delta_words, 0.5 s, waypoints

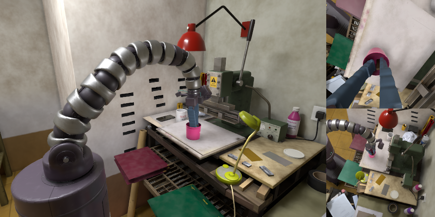R 174 406 958, 8 100 4, 39 -7 92, 19. Camera 594, 0 30 95, 100 1 0

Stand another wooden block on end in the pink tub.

R left 2 up 51 near 2 tipaway 1 cw 1
